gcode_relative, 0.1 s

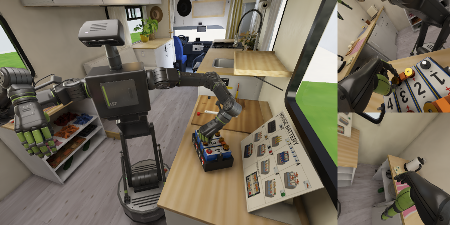R 380 -210 382, 0 -1 -100, 92 39 0, 96, tips 15 -12 123, 21 106 124, 4 106 125, -13 107 122, -28 104 102. L 282 401 135, 1 -1 -100, 2 100 -1, 5, tips 7 -32 124, 25 -61 125, 7 -44 70, -10 -42 61, -22 -40 55. Base. Camera 830 136 726, -82 12 -56, 19 98 -7

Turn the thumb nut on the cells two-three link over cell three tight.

T2 G91 G1 X0.0 Y0.0 Z0.0 A0.0 B0.0 C0.0 S0.0
T2 M100 (thumb) -3.4 5.5 1.9
T2 M100 (index) 3.4 -4.7 2.7
